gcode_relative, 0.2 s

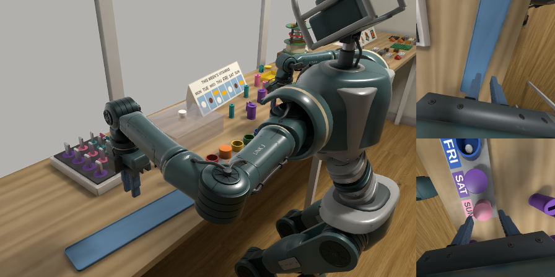R 335 -242 80, 0 -1 -100, 100 -1 0, 56. L 299 520 153, 1 0 -100, -100 2 -1, 21. Base. Camera -292 900 685, 58 -65 -50, -74 -67 0

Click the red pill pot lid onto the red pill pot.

T1 G91 G1 X21.9 Y-32.0 Z10.8
